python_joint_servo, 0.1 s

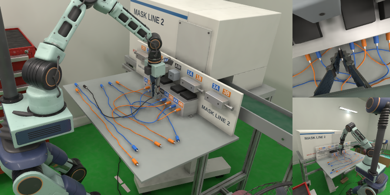R joints -32 41 -43 101 38 47 -29, 559 5 53, 10 1 -100, 2 -100 0, 12. Torso joints 294. Base. Camera -151 -991 696, 48 73 -48, 85 -53 5
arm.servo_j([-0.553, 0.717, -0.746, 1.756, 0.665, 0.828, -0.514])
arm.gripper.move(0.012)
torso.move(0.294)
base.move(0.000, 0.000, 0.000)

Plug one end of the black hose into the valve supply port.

arm.servo_j([-0.532, 0.738, -0.738, 1.718, 0.667, 0.844, -0.513])
arm.gripper.move(0.000)
